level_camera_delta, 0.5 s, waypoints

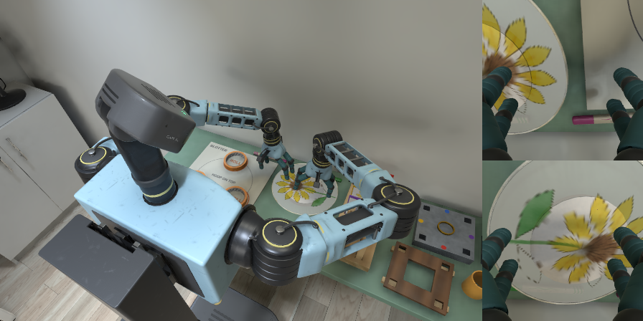R 166 860 651, -12 99 4, -95 -12 28, 98, tips 19 -57 131, 19 57 132, -19 57 131, -19 -57 131. L 46 860 747, 8 99 -7, -79 11 61, 98, tips 18 57 131, 19 -57 131, -19 -57 131, -19 57 131. Base. Camera 923, -7 73 68, 99 10 0

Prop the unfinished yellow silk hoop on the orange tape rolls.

R548500499501506502501t500500500i500500500m500500500r500500500 L534499480499504497501t500500500i500500500m500500500r500500500 B500500500
